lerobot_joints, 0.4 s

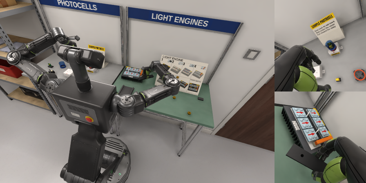R joints 92 46 -98 81 96 -47 -4, 600 -208 105, 0 1 -100, 79 61 1, 28, tips 15 25 124, 24 68 125, 7 68 125, -10 42 56, -22 41 51. L joints 144 74 -104 123 89 -99 63, 380 332 333, -1 0 -100, -95 -32 1, 36, tips 15 -12 124, 15 -82 125, 6 -43 74, -10 -40 66, -22 -39 59. Torso joints 424. Base. Camera -374 -373 870, 69 17 -70, 29 -96 5
{"right_j1.pos": 92.3, "right_j2.pos": 46.5, "right_j3.pos": -97.8, "right_j4.pos": 81.3, "right_j5.pos": 95.8, "right_j6.pos": -46.6, "right_j7.pos": -4.4, "right_grip.pos": 29, "right_thumb_x.pos": 15.0, "right_thumb_y.pos": 25.0, "right_thumb_z.pos": 124.4, "right_index_x.pos": 24.2, "right_index_y.pos": 67.7, "right_index_z.pos": 125.5, "right_middle_x.pos": 6.5, "right_middle_y.pos": 68.2, "right_middle_z.pos": 124.8, "right_ring_x.pos": -10.4, "right_ring_y.pos": 42.2, "right_ring_z.pos": 55.8, "right_little_x.pos": -22.0, "right_little_y.pos": 41.3, "right_little_z.pos": 50.9, "left_j1.pos": 143.9, "left_j2.pos": 74.0, "left_j3.pos": -104.1, "left_j4.pos": 123.0, "left_j5.pos": 89.0, "left_j6.pos": -98.6, "left_j7.pos": 62.9, "left_grip.pos": 37, "left_thumb_x.pos": 14.7, "left_thumb_y.pos": -11.6, "left_thumb_z.pos": 124.3, "left_index_x.pos": 14.9, "left_index_y.pos": -81.6, "left_index_z.pos": 125.5, "left_middle_x.pos": 6.2, "left_middle_y.pos": -43.5, "left_middle_z.pos": 74.0, "left_ring_x.pos": -9.9, "left_ring_y.pos": -39.8, "left_ring_z.pos": 65.8, "left_little_x.pos": -21.5, "left_little_y.pos": -38.8, "left_little_z.pos": 59.5, "t1.pos": 424.2, "forward.pos": 0.0, "left.pos": 0.0, "turn_left.pos": 0.0}

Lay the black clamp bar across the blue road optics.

{"right_j1.pos": 97.1, "right_j2.pos": 26.4, "right_j3.pos": -105.0, "right_j4.pos": 70.8, "right_j5.pos": 79.4, "right_j6.pos": -47.7, "right_j7.pos": 35.5, "right_grip.pos": 14, "right_thumb_x.pos": 16.9, "right_thumb_y.pos": 42.5, "right_thumb_z.pos": 119.8, "right_index_x.pos": 22.7, "right_index_y.pos": 57.9, "right_index_z.pos": 122.5, "right_middle_x.pos": 6.1, "right_middle_y.pos": 60.4, "right_middle_z.pos": 122.1, "right_ring_x.pos": -10.6, "right_ring_y.pos": 42.4, "right_ring_z.pos": 55.7, "right_little_x.pos": -21.3, "right_little_y.pos": 40.5, "right_little_z.pos": 51.6, "left_j1.pos": 144.2, "left_j2.pos": 73.9, "left_j3.pos": -103.9, "left_j4.pos": 122.7, "left_j5.pos": 89.3, "left_j6.pos": -98.8, "left_j7.pos": 62.7, "left_grip.pos": 38, "left_thumb_x.pos": 14.8, "left_thumb_y.pos": -11.6, "left_thumb_z.pos": 124.3, "left_index_x.pos": 15.0, "left_index_y.pos": -81.4, "left_index_z.pos": 125.5, "left_middle_x.pos": 6.2, "left_middle_y.pos": -43.9, "left_middle_z.pos": 74.2, "left_ring_x.pos": -9.9, "left_ring_y.pos": -39.8, "left_ring_z.pos": 65.7, "left_little_x.pos": -21.3, "left_little_y.pos": -38.8, "left_little_z.pos": 59.6, "t1.pos": 421.9, "forward.pos": 0.0, "left.pos": 0.0, "turn_left.pos": 0.0}
